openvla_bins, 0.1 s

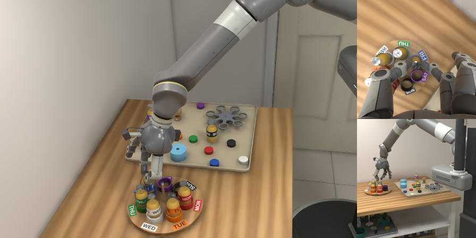R -93 156 1134, -26 83 49, -30 -56 77, 22, tips 0 -25 176, 30 95 176, 0 21 178, -30 95 176. Camera 864, -8 -82 -57

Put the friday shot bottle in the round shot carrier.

127 123 125 128 128 128 69 128 125 128 128 136 124 128 131 128 128 136 124
